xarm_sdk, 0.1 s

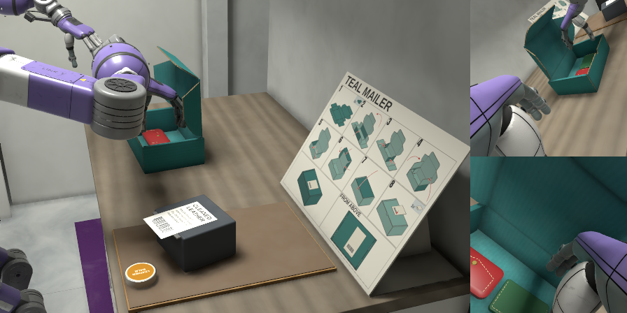R 493 -113 100, 1 0 -100, 100 -5 1, 77, tips 15 2 125, 21 94 126, 4 94 125, -13 96 122. L 427 299 163, 12 -17 -98, -56 80 -21, 79, tips 15 0 124, 21 -94 125, 4 -94 125, -12 -95 121. Base. Camera 30 -1315 633, 44 78 -44, 87 -49 0
right.set_servo_cartesian([492.9, -112.9, 100.3, 179.7, -0.1, 87.1])
right.set_gripper_position(684)
right.move_thumb(15.1, 1.7, 125.2)
right.move_index(21.3, 93.9, 125.8)
right.move_middle(4.0, 94.2, 125.2)
right.move_ring(-12.6, 95.8, 121.8)
left.set_servo_cartesian([426.6, 299.2, 162.6, -168.0, 0.0, -145.3])
left.set_gripper_position(701)
left.move_thumb(15.3, 0.3, 124.4)
left.move_index(21.3, -93.8, 125.2)
left.move_middle(4.1, -93.9, 125.2)
left.move_ring(-12.2, -94.5, 121.4)
base.move(0.0, 0.0, 0.0)

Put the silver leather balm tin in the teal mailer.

right.set_servo_cartesian([458.3, -137.2, 118.0, 181.6, 0.2, 88.1])
right.set_gripper_position(718)
right.move_thumb(15.1, -1.1, 124.7)
right.move_index(21.5, 95.3, 125.5)
right.move_middle(4.0, 94.9, 125.1)
right.move_ring(-12.6, 95.9, 121.8)
left.set_servo_cartesian([426.6, 299.0, 162.8, -168.0, 0.1, -145.3])
left.set_gripper_position(705)
left.move_thumb(15.3, 0.1, 124.4)
left.move_index(21.0, -94.0, 125.8)
left.move_middle(4.1, -93.0, 124.9)
left.move_ring(-12.2, -94.7, 121.4)
base.move(-0.1, 0.1, 0.0)
